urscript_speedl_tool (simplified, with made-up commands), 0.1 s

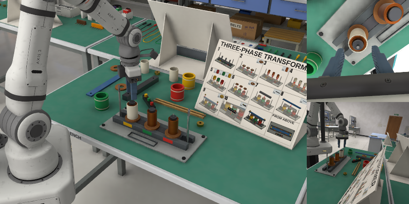R -82 673 1157, 0 100 0, 33 0 -94, 49. Base. Camera 1620, 0 52 85, 100 0 0

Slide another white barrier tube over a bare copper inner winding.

speedl(in_tool([0.001, 0.000, -0.044, 0.00, 0.00, 0.00]), a=5)
rq_move(141)
set_base([0.000, 0.000, 0.00])
